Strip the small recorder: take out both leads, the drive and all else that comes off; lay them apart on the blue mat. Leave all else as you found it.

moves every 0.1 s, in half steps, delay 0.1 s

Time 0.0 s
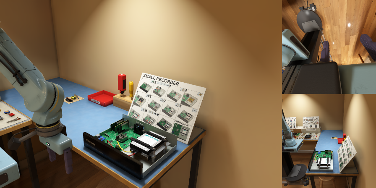C521 R441610394499600500578501437072e380508413

hold
B505500500
B515500500
B524500500
B524500500
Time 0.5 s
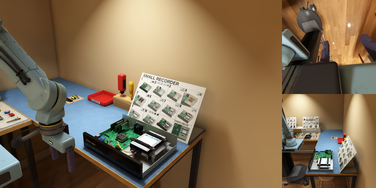C521 R444610398499600500578501437072e383508417

B514500500
hold
hold
hold
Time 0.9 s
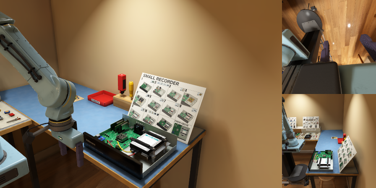C521 R446610401499600500578501437072e386508421

hold
hold
R514508523500500500480
R530516548
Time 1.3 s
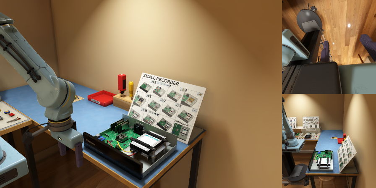C521 R446610401499600500578501437072e386508420

R546522570
R554526581
R557528587
R557528590
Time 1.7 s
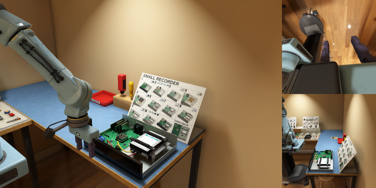C521 R457615417499600500578501437052e394511423

R557528590
R557530590
R557530590
R557528590
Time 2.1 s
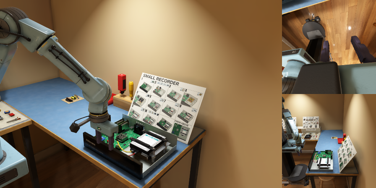C521 R469622436499600500578501437052e406517430

R557528587
R557530587501502499500
R557534587
R555540586
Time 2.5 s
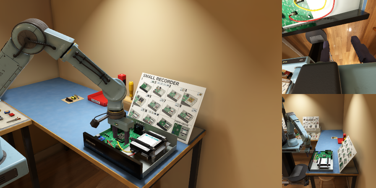C521 R481628455499600500577501437052e417525440

R550550577
R543558567
R528554543
R514544520
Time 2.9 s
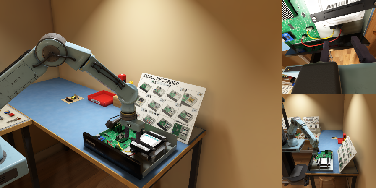C521 R492640472499600500578501437052e430540451

R504524504
hold
hold
R500500500
hold
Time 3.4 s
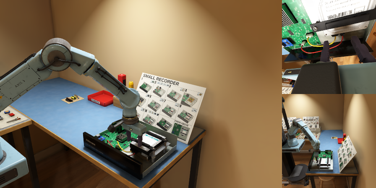C521 R492644472500600500577501437052e431542452

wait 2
R499516499
R499534496499500499500
R500544494
R500540497
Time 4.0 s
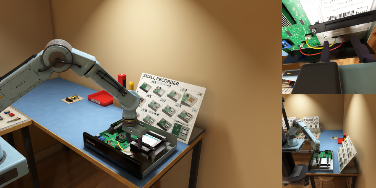C521 R492648472500600500577500437052e433545452

R501532496
R504526496
R504514496
R503504497500500500481
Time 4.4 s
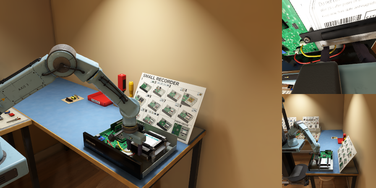C521 R493654471500600500577500437052e435548453

hold
R500502500
hold
hold
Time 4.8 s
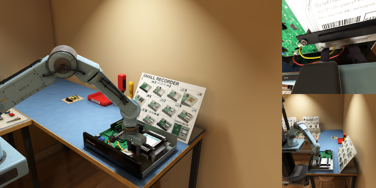C521 R493655471500600500577500437040e436549452

hold
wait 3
R494502494
R490504490
R489508486
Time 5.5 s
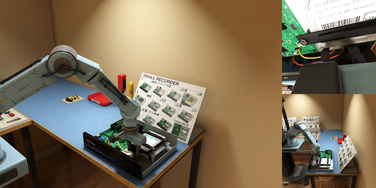C521 R493655471500600500578500437039e435548452

R486512486500500500500
R493516490
R494520491
R499514496500500500506
